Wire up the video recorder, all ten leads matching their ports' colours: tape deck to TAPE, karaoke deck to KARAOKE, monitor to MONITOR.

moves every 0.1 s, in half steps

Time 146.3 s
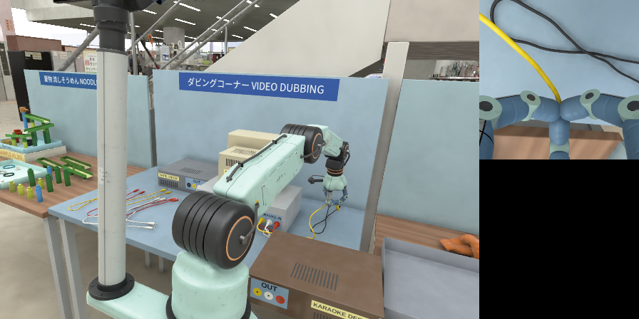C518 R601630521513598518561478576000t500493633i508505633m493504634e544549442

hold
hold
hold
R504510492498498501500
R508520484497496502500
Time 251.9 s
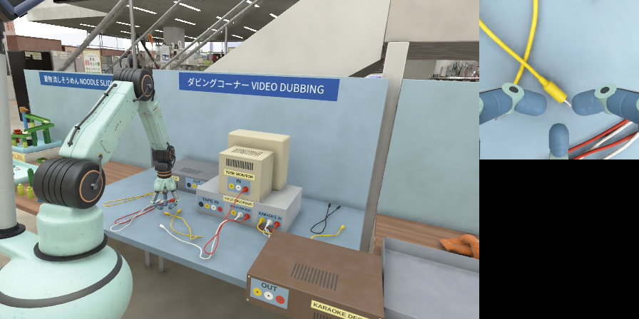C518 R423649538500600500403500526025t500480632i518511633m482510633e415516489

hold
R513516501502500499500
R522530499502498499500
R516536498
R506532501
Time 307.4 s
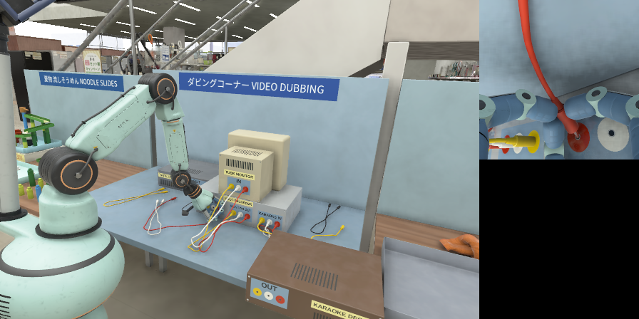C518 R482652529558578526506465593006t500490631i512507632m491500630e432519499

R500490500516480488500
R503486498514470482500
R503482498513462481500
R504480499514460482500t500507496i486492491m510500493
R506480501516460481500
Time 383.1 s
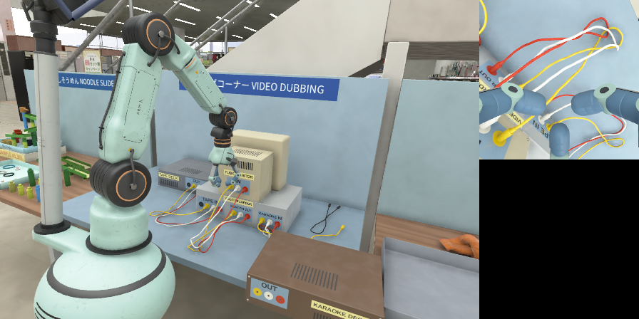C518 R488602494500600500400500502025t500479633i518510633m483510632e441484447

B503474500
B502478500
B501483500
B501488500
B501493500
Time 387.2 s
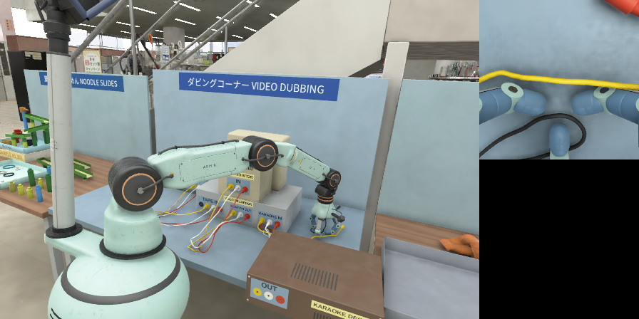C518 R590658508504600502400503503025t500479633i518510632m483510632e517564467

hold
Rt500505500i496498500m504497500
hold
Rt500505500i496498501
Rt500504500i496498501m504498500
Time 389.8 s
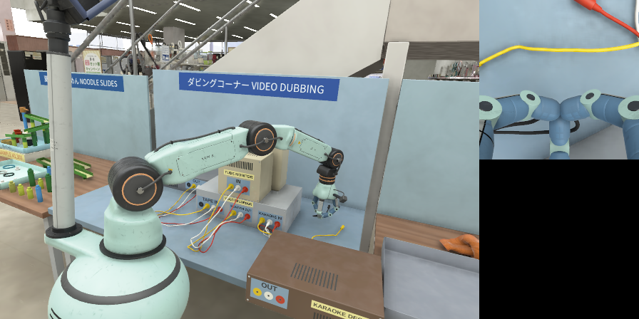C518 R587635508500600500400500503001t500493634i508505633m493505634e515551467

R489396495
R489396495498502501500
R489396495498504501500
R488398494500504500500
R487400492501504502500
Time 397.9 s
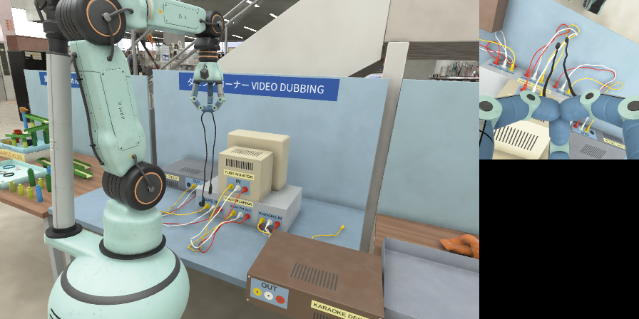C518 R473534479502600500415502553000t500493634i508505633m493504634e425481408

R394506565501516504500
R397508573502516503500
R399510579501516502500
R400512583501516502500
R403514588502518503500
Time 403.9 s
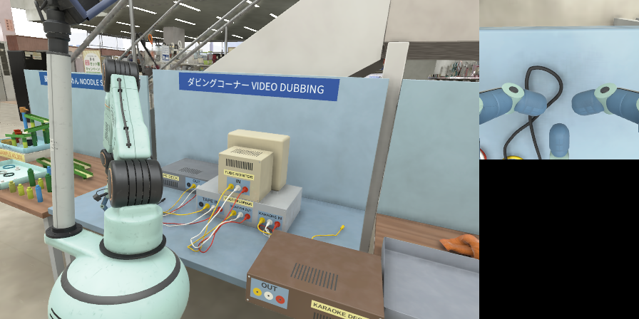C518 R380649516500600500445500583025t500480633i518510633m482511632e407510484

R500488500
hold
hold
R508484514500504500500
R518466534500508500500
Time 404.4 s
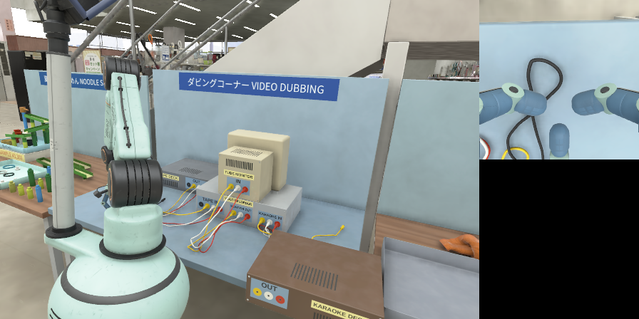C518 R381645518500600500446500584025t500480633i518510633m482511632e408509483

R532462561498514501500
R544468584498518501500
R551482597500522500500
R554494601502526499500
R554500601502528499500
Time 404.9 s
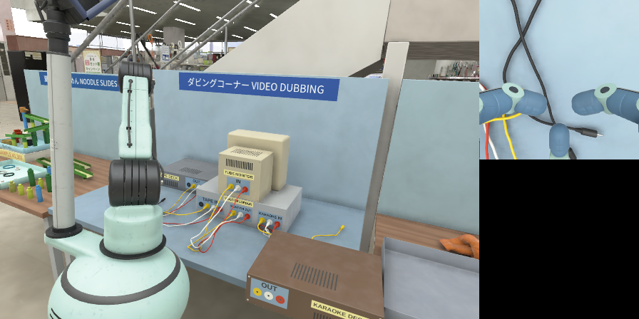C518 R394639542500600500464500593025t500480633i518510633m482511632e417511489

R552502598500526500500
R553502600500526500500
R554506597502526499500
R552520595502524499500
R545536586502520499500
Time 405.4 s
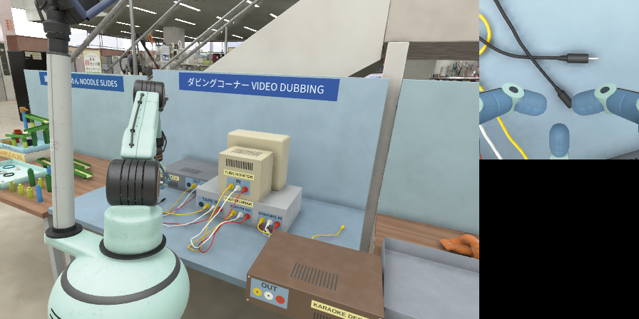C518 R408642569500600499487501599025t500480633i518510633m482511632e424526501

R526548553502514499500
R511550522503508500500
R502532503
R500510500
hold
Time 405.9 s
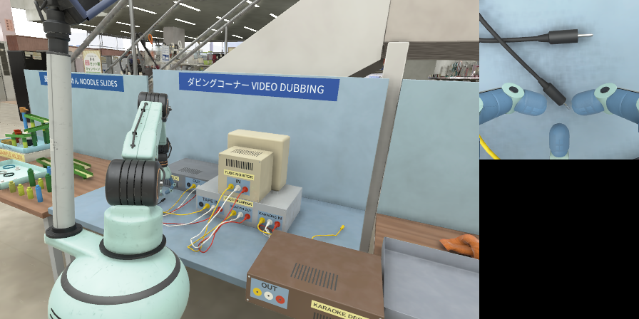C518 R410650574499600500492500600025t500480633i518510633m482511632e425536506

hold
R505516489499504498500
R509530479499506498500
R507534485
R502530496
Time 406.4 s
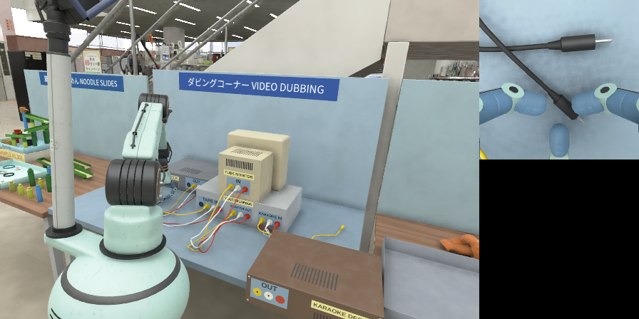C518 R412656571500600499495501600025t500480633i518510633m482511632e426537507

R500526500
R500518500
R500510500
hold
Rm500500501
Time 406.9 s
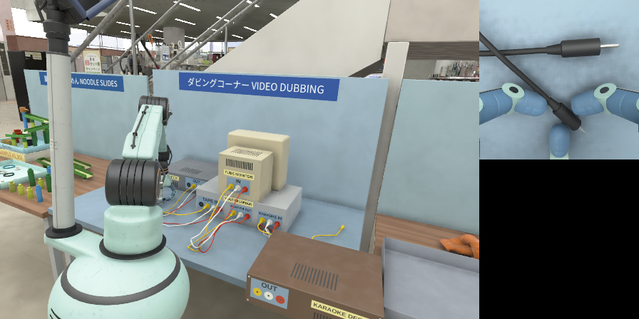C518 R411658571500600500495500600024t500480632i518510632m482510632e425539508

Rt500504501i496498501m503498501
hold
Rt500504501m504498501
R500506497500500500500t500504501i496498501m504498501
Rt500504500i500500501m504498500
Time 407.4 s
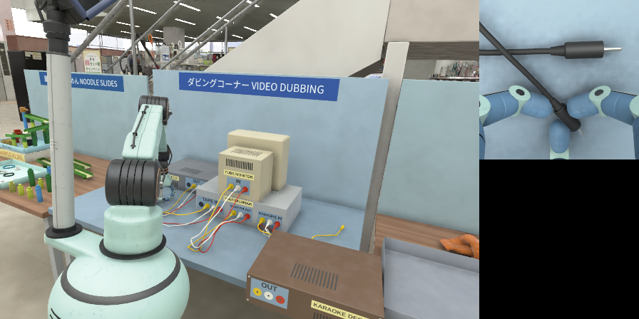C518 R412658571500600500495500600015t500485633i513508633m487508633e426539507

R500508500t500501500i501500500m502499500
R500508500t500502498i495497497m504497497
Rt500505496i490494494m508495494
Rt500508495i487493492m511493492
hold
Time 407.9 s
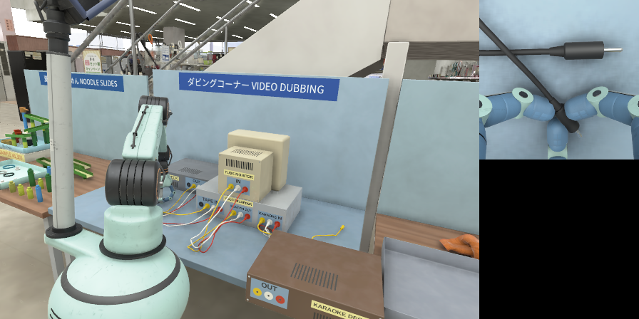C518 R411658571500600500495500600009t500488631i512507631m489504630e426539508

Rm510496494
hold
hold
R502496499
R502484499
R502460499500502497500
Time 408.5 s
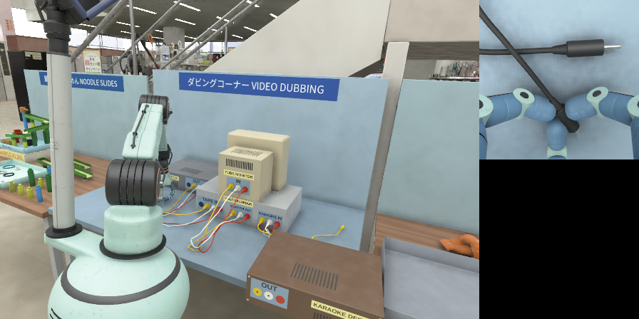C518 R412656571500600500495500600008t500488631i512507631m490504630e426538507

R506440491504502495500
R523426473506506488500
R541426455510510483500
R560446436513512478500
R572472425513512473500
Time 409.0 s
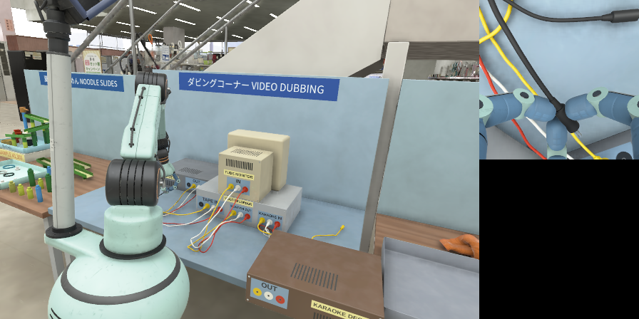C518 R423640560515598509502491600008t500488631i512507631m490504630e427519497

R572490422513514473500
R569498428514514475500
R567500429514512475500
R565502430514512475500
R565504433512512476500
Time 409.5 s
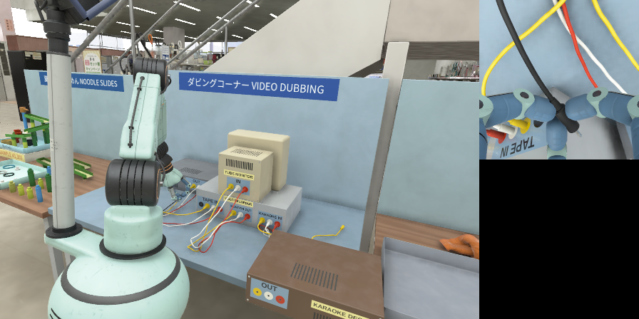C518 R442639541538591519510476596008t500488631i512507631m490504630e430508488

R566510434512512476500
R561526445512512479500
R553544464510510483500
R538548494508506487500
R525546517506504491500
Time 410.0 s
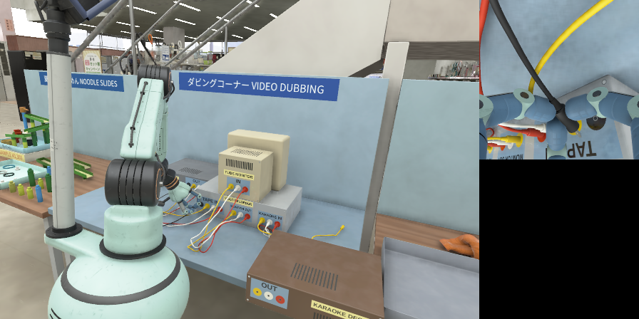C518 R457648532553582523513465593008t500488631i512507631m490504630e432513493

R514534522
R507520517
R504508509
hold
R500500500
hold
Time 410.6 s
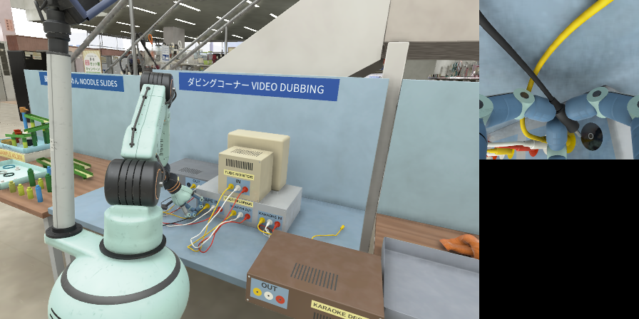C518 R458652535554581523514465593008t500488631i512507631m490504630e432519497

R498500501
R499500508499502498500
R500500517
R507502520500502500500
R515502517
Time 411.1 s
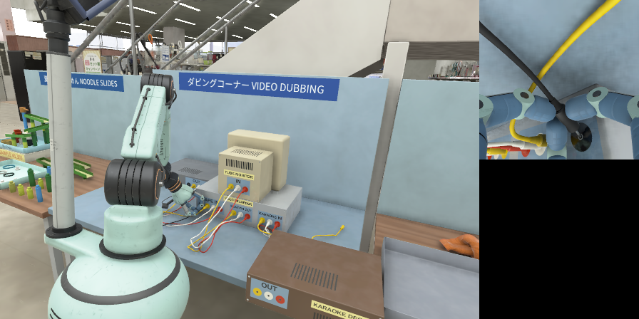C518 R459652538555581522515465592008t500488631i512507631m490504630e432520498

R513502508
R505500504
hold
hold
R503498500505490496500
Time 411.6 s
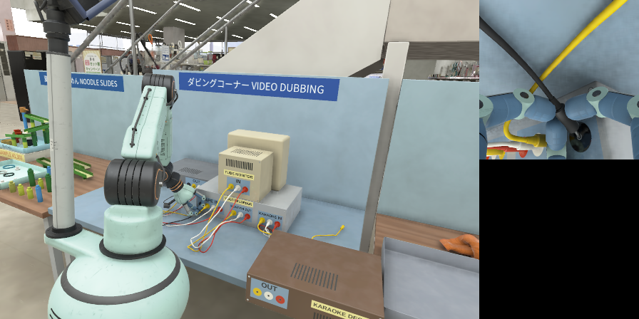C518 R460652539555580523514464592008t500488631i512507631m490503630e433520498

R503494500508480494500
R503490498516474491500
R503488498522470489500
R503486498525468490500
R504486499525468490500
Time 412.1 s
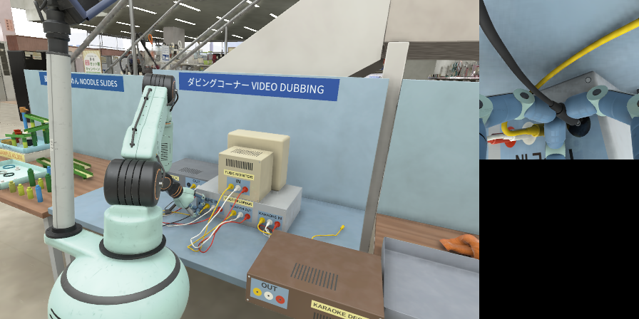C518 R461649539553570549487449585007t500489630i513507632m491501630e434520498

R506486501526466491500
R505486504526468491500t500506498i486493491m509500495
R504490505516480495500
hold
hold
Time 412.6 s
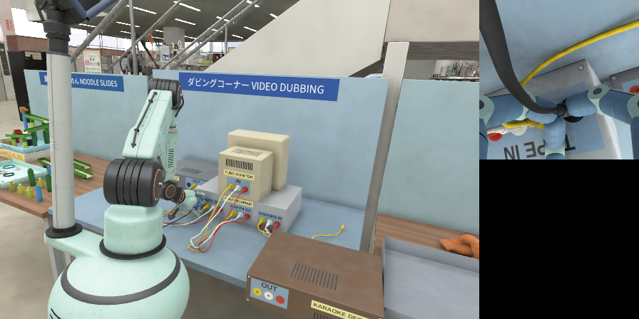C518 R461647539545560566470440574007t500490630i514507634m491500630e438524500

R501498504502500499500
hold
Rt500509495i481490485m513497490
R502496506t500510494i480489484m514497489
R503496510
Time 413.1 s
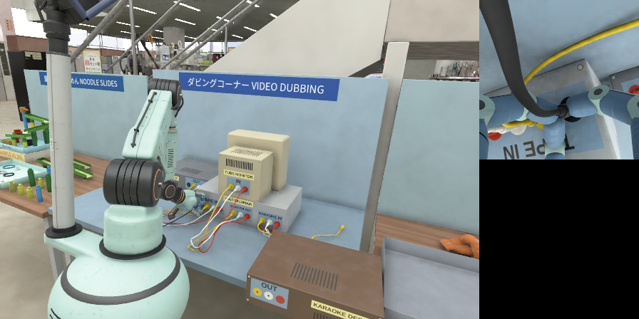C518 R461647539545559566470440574006t500490629i514508634m492500630e438524500

R505496514
R507498517
R509498519
R508498514
hold
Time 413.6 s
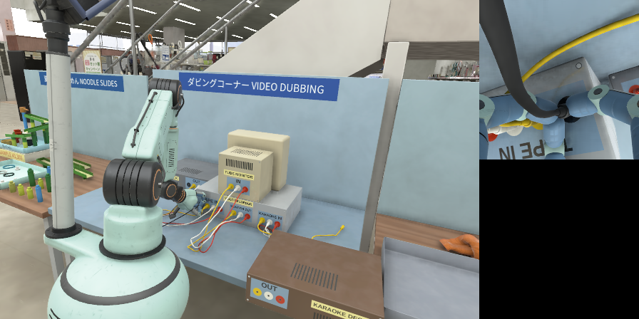C518 R462647541545559566470440574006t500490629i514508634m492500630e438524500

hold
R510496520
R510496525504502499500
R508496521
R505496514m512496490
R504496509t500506498i485493489m507499494
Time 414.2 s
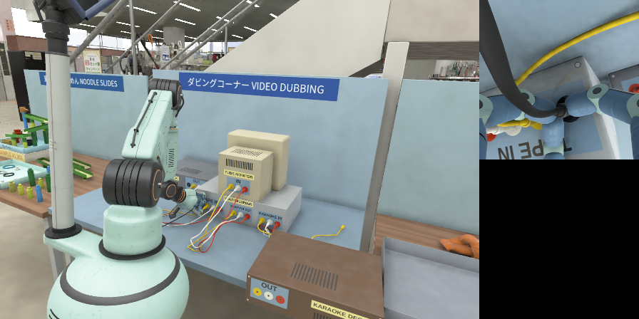C518 R462647541546559567470439574007t500489629i514506633m492499629e438524500

R502498506t500497502i495499496m497505500
R501498502t500491504i503503499m490509503
R500496500t500490504i504504499m489510503
R499494496t500491503i504505500m491509503
R501486492498502501500t500494502i502503501m492509504
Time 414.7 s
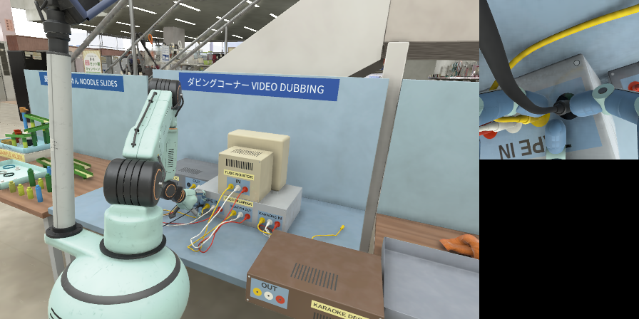C518 R461646541546558567470439573021t500480632i517510632m485505630e438524500

R506472488491510504500i501501500m494509503
R508458487483518510500t500497501m495507503
R500450483479528525500i500499500
R491448481477538539500t500499500
R488456484483538547500t500502499m501498499
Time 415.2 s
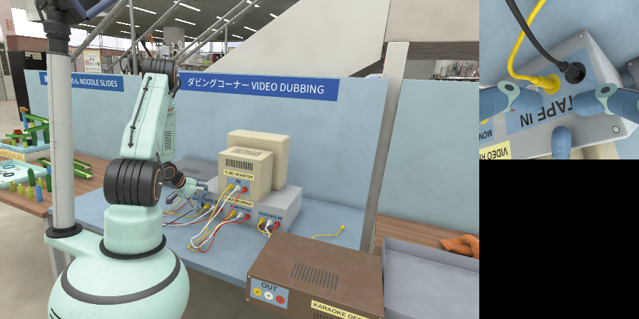C518 R462636536547575548497448585031t500476634i518510632m479514634e438505486

R489466488490532547500t500503499m503496499
R494480495495520531500
hold
Rt500501500
hold
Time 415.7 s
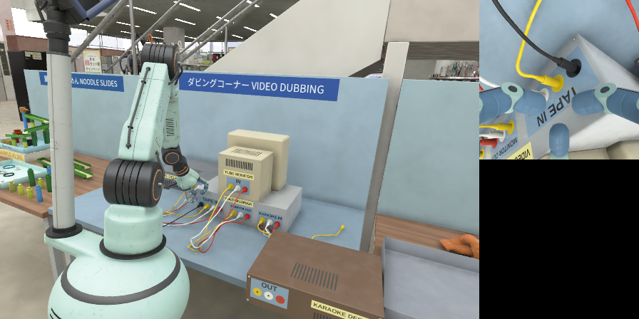C518 R460632534535586538521454586026t500479633i518510633m482511633e441498477

R498500501
R483502510498492494500
R464506522493484488500
R445510533486476478500
R434512538483470470500
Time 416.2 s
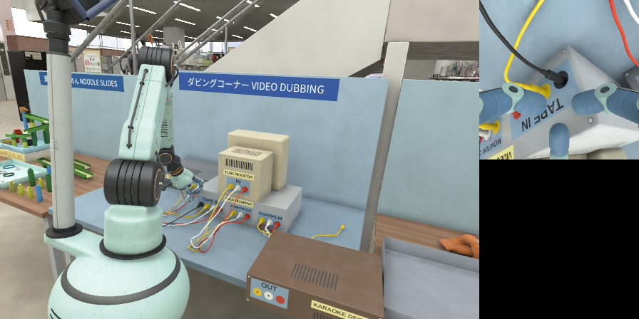C518 R455633537537585538511456589025t500479633i518510633m482510633e436501481

R431510541479470468500
R431508541475474469500
R434508538472478471500
R437508539469482478500
R438508538469484491500
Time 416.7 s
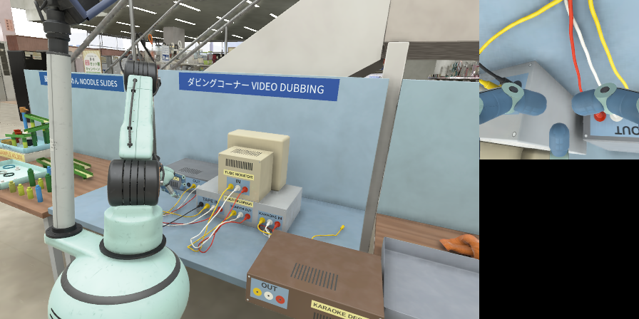C518 R435635548553580528477482596025t500479633i518510633m482510633e421512490

R442508535469484505500
R443506537469484515500
R443506537472482523500
R443506537476480528500
R443506537478476531500
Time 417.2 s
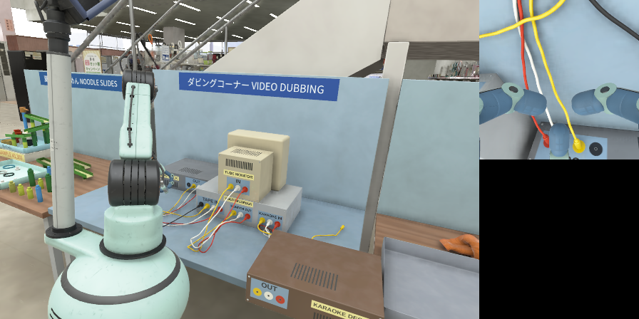C518 R418637558538592512463504593025t500479633i518510633m482510633e418518494

R441508541480474534500
R440514539483472535500
R440526539488470534500
R443538537489472533500
R463546524492480526500
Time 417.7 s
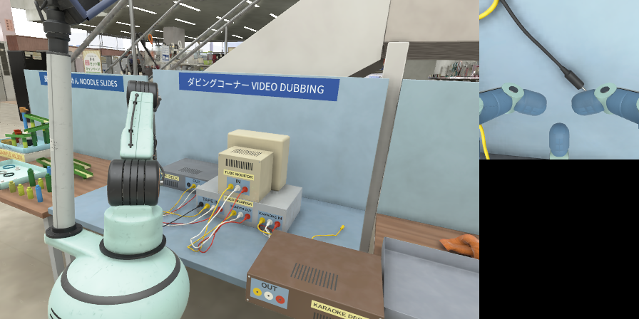C518 R401643568507600503439502579025t500479633i518510633m482510633e418528501

R485548511495488516500
R498530501498496507500
hold
hold
R510516493500504500500
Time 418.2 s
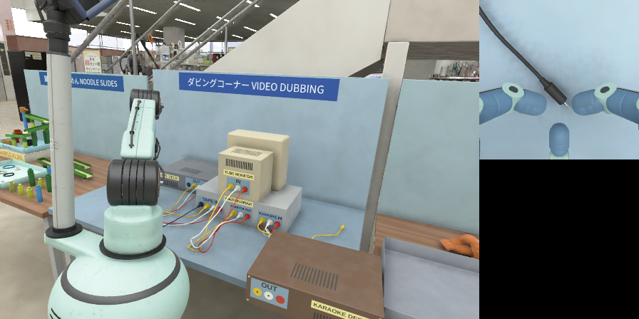C518 R399649569500600500435500576025t500479633i518510633m482510633e419533504

R517532490500508500500
R514536492
R505532496
R500526497
R500520500
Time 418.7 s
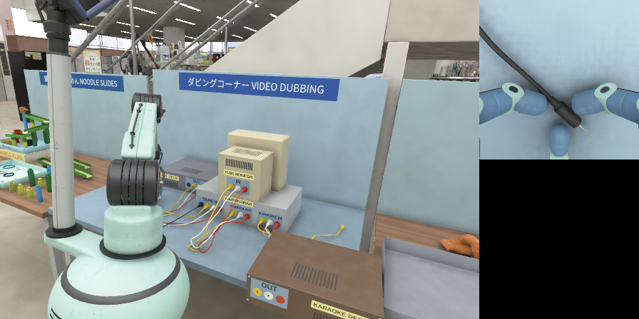C518 R401657568500600500438500578025t500479633i518510633m482510633e420537506

hold
hold
Rt500504500i496498500m504498500
hold
Rt500504500
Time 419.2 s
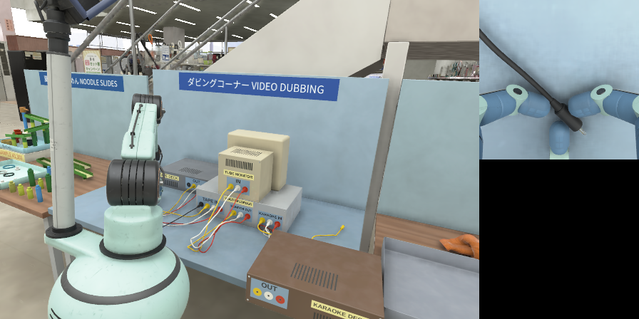C518 R401658568500600501438500578017t500483632i515508632m486508632e420538506

Rt500503501i496498501m504498501
Rt500503501m503498501
Rt500503501i501501501m501499501
Rt500504500m499500500
Rt500505500
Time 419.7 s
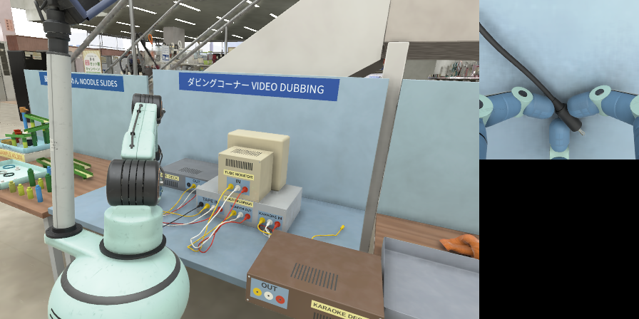C518 R401658568500600501438500578013t500487633i514509632m487508632e420538506

Rt500500499i499499499m501499499
Rt500502498i494496497m506496497
Rt500505496i490494494m510494494
Rt500508495i488493492m512494492
hold
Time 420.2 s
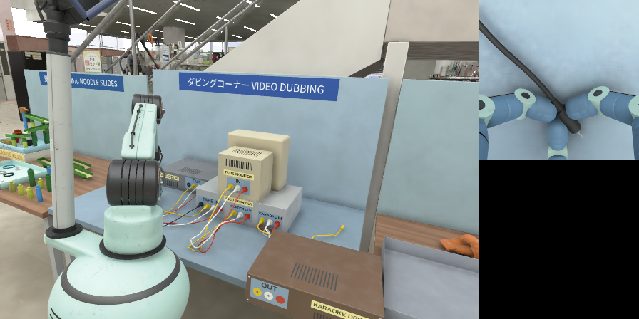C518 R401658568500600500438500578008t500490631i513508631m490504631e420538506

hold
R500496500497500500500
R501486502497502500500
R502466503502504499500
R502446503506508495500
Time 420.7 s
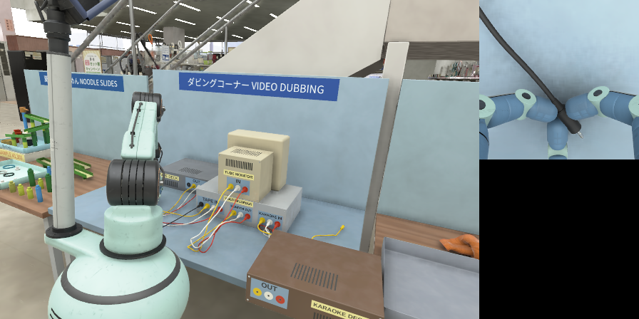C518 R401655568500600500439500579008t500490631i513508631m490504631e420536505

R510432507512520489500
R522428513515532484500
R541444522520540480500
R555466531521542477500
R563486536522544476500
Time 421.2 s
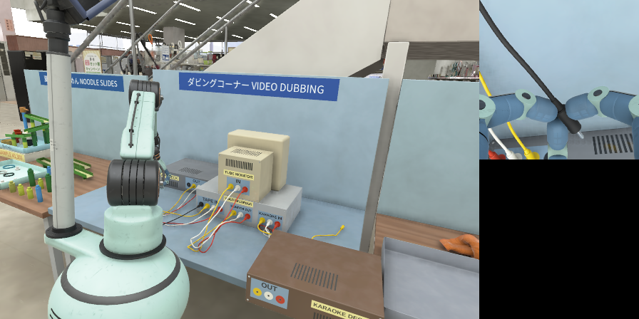C518 R412639574520597514468493595008t500490631i513507631m490504631e420526500

R567498538524546475500
R567504538525546477500
R567512540525546477500
R558530539522542476500
R547548537521538477500
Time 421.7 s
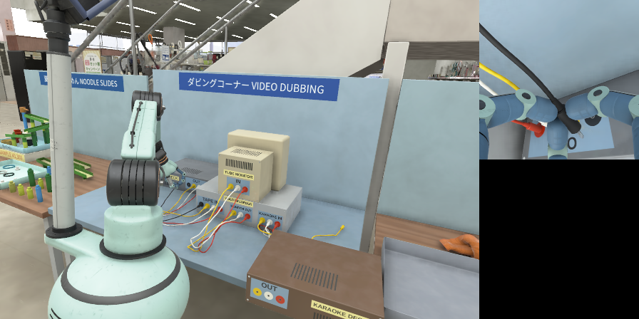C518 R430643585546586520505475597008t500490631i513507631m490504631e420535505

R533552535517528483500
R520546530512518489500
R511532522
R508522514502502499500
R503512508
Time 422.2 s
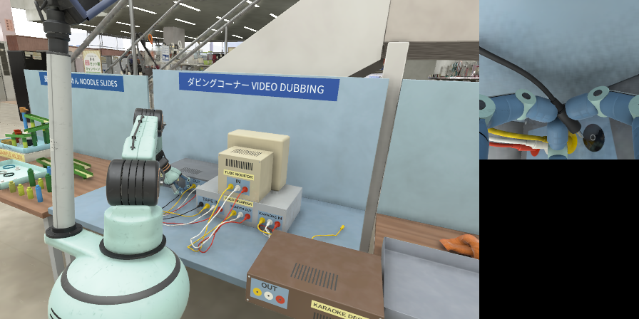C518 R434651591554582520515468593008t500490631i513507631m490504630e419551510

hold
hold
hold
R500498507500502500500
R502496516498504501500
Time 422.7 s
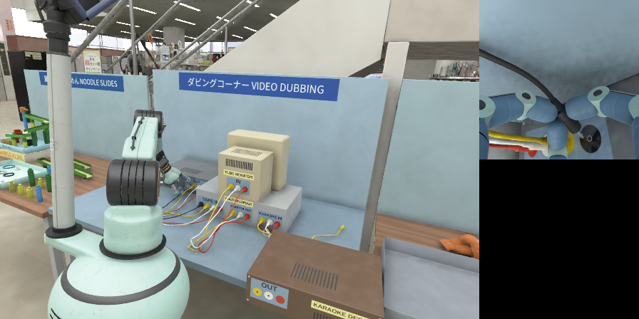C518 R434652593554582519515468593008t500490631i513507631m490504630e419552511

R509498519
R516500515
R513502508
R505502504
hold
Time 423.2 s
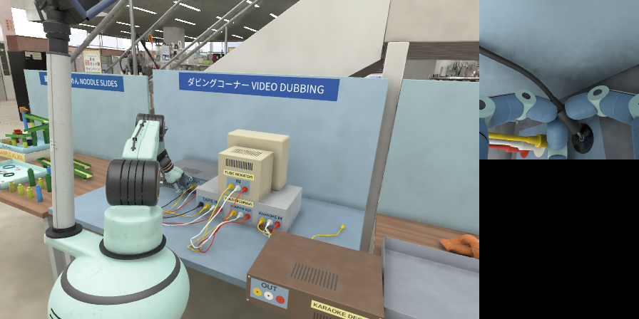C518 R436652595554582519516468593007t500490631i513507631m491504630e420556512

hold
R502496503508492497500
R504494502515484494500
R503490500520476490500
R502486499525470490500
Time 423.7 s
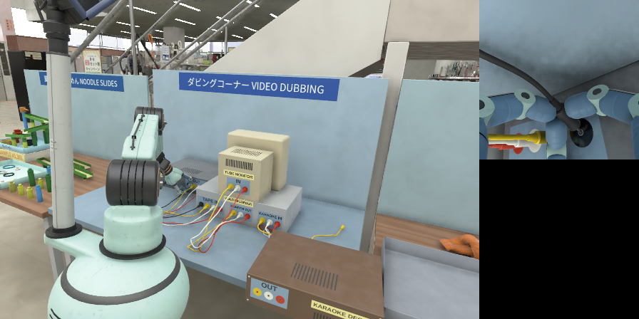C518 R437651595555576535502457590007t500489631i514506631m491502630e420549510

R503482498525468490500
R504480499525468490500
R506482501525468490500
R505484504525468490500
R504490505515480494500
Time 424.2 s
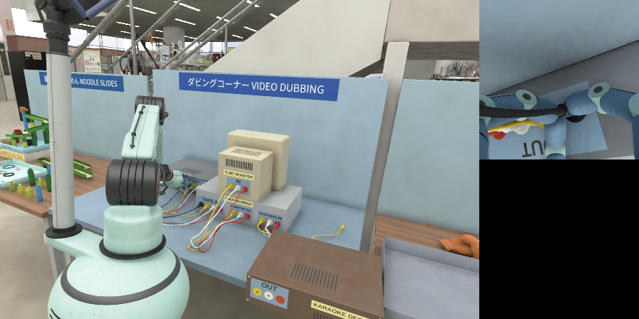C518 R438647595547560564473441576007t500490629i515506633m492501629e422539507

Rt500505498i485494491m508499496
hold
R502498503503500500500
hold
hold
